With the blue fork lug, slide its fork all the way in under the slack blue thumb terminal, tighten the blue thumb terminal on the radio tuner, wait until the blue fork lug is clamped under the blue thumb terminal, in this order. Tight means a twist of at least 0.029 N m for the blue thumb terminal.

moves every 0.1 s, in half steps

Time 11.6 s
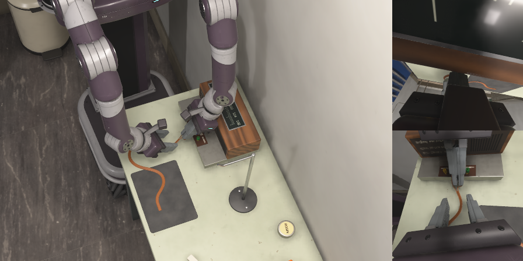C561 R495937480558573536553500415040e451830482 L506939487455589488534505406003e525823518

hold
hold
hold
hold
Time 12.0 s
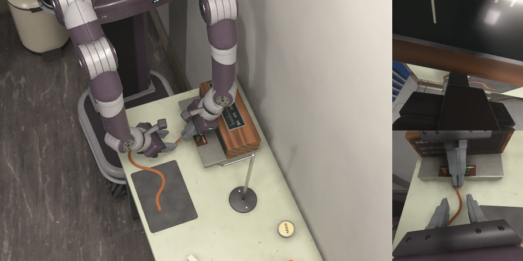C561 R495937480558573536553500415040e451830482 L506939487455589488534505406003e525823518

hold
hold
L505500502
hold
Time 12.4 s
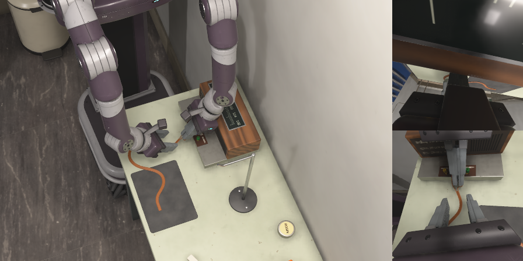C561 R495937480558573536553500415040e451830482 L506939487455589489534505406003e525823518

hold
hold
hold
hold
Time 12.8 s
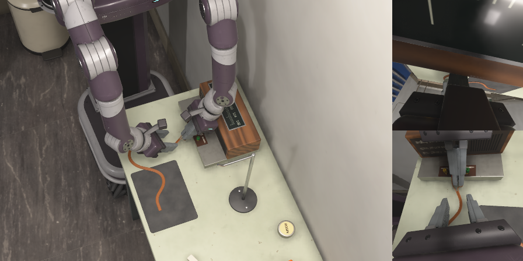C561 R495937480558573536553500415040e451830482 L506939487455589489534505406003e525823518

hold
hold
hold
hold
